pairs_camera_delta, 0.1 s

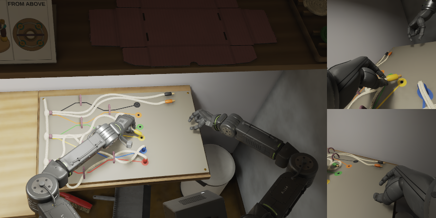R 113 61 1602, -68 48 56, -15 -83 54, 13, tips 13 21 104, 13 57 105, 5 36 62, -8 34 56, -18 33 50. L -122 80 1544, 19 39 90, -35 89 -30, 0, tips 13 -32 106, 14 -46 106, 5 -37 56, -9 -35 49, -18 -34 45. Base. Camera 1385, 14 -55 -82

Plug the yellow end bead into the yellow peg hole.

R: position x=+1 y=+0 z=+0 rotation rx=+0.0 ry=+0.2 rz=-0.1 grip=-1 thumb thumb_x=+0 thumb_y=+0 thumb_z=+0 index index_x=+0 index_y=+0 index_z=+0 middle middle_x=+0 middle_y=+0 middle_z=+0 ring ring_x=+0 ring_y=+0 ring_z=+0 little little_x=+0 little_y=+0 little_z=+0 | L: position x=+7 y=-1 z=-1 rotation rx=+4.4 ry=-2.8 rz=+10.5 thumb thumb_x=+1 thumb_y=-12 thumb_z=-4 index index_x=+1 index_y=+11 index_z=-4 middle middle_x=+0 middle_y=+0 middle_z=+0 ring ring_x=+0 ring_y=+0 ring_z=+0 little little_x=+0 little_y=+0 little_z=+1 | base forward=+0 left=+0 turn_left=+0.0
